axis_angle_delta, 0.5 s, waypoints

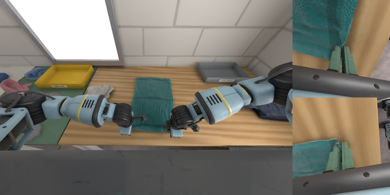R 351 -143 815, 9 -1 -100, -99 7 -9, 5. L 361 94 815, 9 -1 -100, -99 8 -9, 5. Base. Head 0 52. Camera 152 0 1373, 62 0 -79, 0 -100 0

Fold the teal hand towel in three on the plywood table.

right position: 0.5 -0.1 -0.2; rotation: -0.30 0.60 -0.74 0.4; gripper: 0.6
left position: 0.4 0.0 -0.2; rotation: 0.91 0.42 -0.04 0.3; gripper: 0.7
base: 0.0 0.0 0.0
